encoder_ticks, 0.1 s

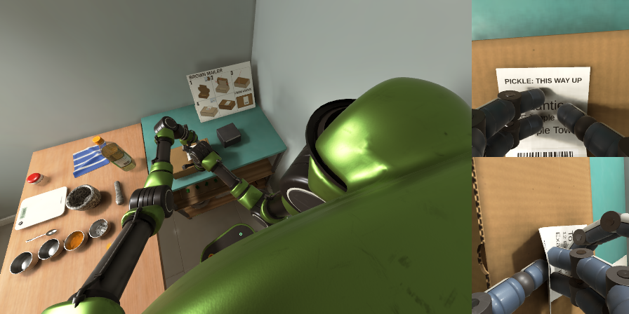R joints -15 1 107 4 -97 20, 571 -109 900, 75 3 -66, 65 -15 74, 0, tips 0 -9 146, 12 6 146, -12 4 146. L joints -27 43 47 40 -84 90, 628 -132 892, 6 -3 -100, -38 -92 0, 10, tips 0 14 146, 12 -13 147, -12 -13 146. Torso joints 665. Base. Camera 89 -40 1654, 41 -29 -87, -58 -81 0
1881,2054,3266,2097,946,2281,0,0,-9,146,12,6,146,-12,4,146,1744,2535,2577,2502,1097,3075,10,0,14,146,12,-13,147,-12,-13,146,665,0,0,2048

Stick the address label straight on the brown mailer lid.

1882,2058,3264,2097,944,2281,0,0,-7,145,12,5,145,-12,3,145,1744,2541,2555,2503,1109,3065,10,0,14,146,12,-13,147,-12,-14,146,665,0,0,2048
